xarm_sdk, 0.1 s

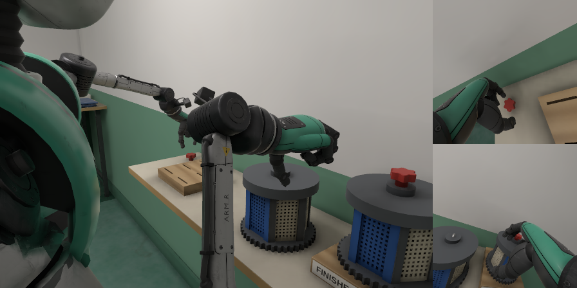R 495 -45 230, 50 25 -83, 86 -9 50, 69, tips 15 5 125, 23 89 126, 6 89 126, -10 40 66, -21 39 59. L 535 671 78, -2 -5 -100, -90 -43 4, 32, tips 15 -15 124, 15 -79 125, 6 -44 75, -10 -40 67, -21 -39 60. Base. Camera 153 -441 413, 39 88 -28, 91 -41 -1
right.set_servo_cartesian([495.3, -45.3, 230.0, 149.2, -15.0, 93.1])
right.set_gripper_position(613)
right.move_thumb(15.1, 4.6, 124.6)
right.move_index(23.3, 88.9, 125.7)
right.move_middle(6.1, 88.8, 125.6)
right.move_ring(-9.7, 39.9, 66.3)
right.move_little(-21.1, 38.8, 59.4)
left.set_servo_cartesian([535.4, 671.1, 78.4, 177.7, -2.1, -64.6])
left.set_gripper_position(281)
left.move_thumb(15.1, -14.7, 124.4)
left.move_index(14.7, -79.3, 125.4)
left.move_middle(6.2, -43.6, 74.7)
left.move_ring(-9.8, -40.1, 66.5)
left.move_little(-21.2, -38.9, 59.6)
base.move(0.0, 0.0, 0.0)

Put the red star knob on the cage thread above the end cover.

right.set_servo_cartesian([493.4, -7.0, 215.9, 142.3, -13.7, 106.1])
right.set_gripper_position(614)
right.move_thumb(15.1, 4.3, 124.6)
right.move_index(23.3, 89.1, 125.7)
right.move_middle(6.1, 89.0, 125.6)
right.move_ring(-9.7, 39.9, 66.5)
right.move_little(-20.8, 38.8, 59.4)
left.set_servo_cartesian([540.4, 688.4, 56.9, 178.9, -0.1, -63.8])
left.set_gripper_position(284)
left.move_thumb(15.3, -14.9, 124.4)
left.move_index(14.5, -79.4, 125.5)
left.move_middle(6.2, -44.0, 74.5)
left.move_ring(-9.9, -41.0, 66.0)
left.move_little(-21.0, -39.0, 59.9)
base.move(0.0, -0.1, 0.0)
